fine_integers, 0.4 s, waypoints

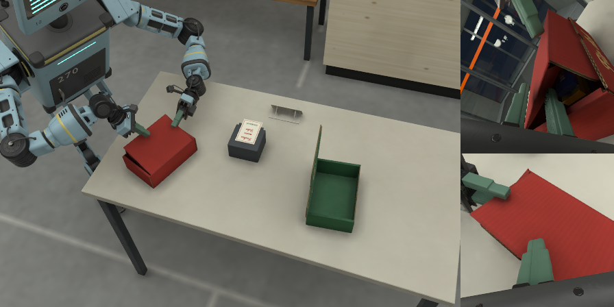R 518 6 138, 34 46 -82, 80 -60 0, 0. L 542 116 104, 39 -91 -13, -35 -2 -94, 23. Base. Camera 1629 -488 1445, -48 39 -78, 69 72 -7
51821,560,13790,-24725,-12395,-7744,0,54228,11650,10363,-8404,21700,-20511,2295,0,0,0

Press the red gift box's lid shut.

51612,583,13368,-24742,-12404,-7724,17,53798,16621,10465,-8399,21687,-20534,2274,-5,5,0
